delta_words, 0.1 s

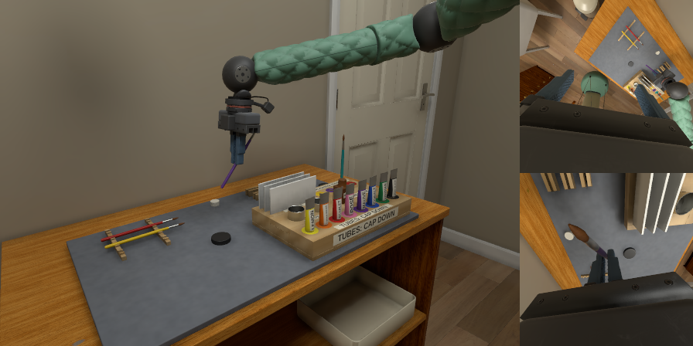R -65 228 825, -8 99 -7, 69 1 -73, 7. L -305 -221 534, 0 100 0, 45 0 89, 110. Camera 403, -1 31 95, 100 3 0

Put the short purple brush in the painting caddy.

R right 54 up 18 away 11 tipaway 6 ccw 2 tipright 7 close 3 L right 0
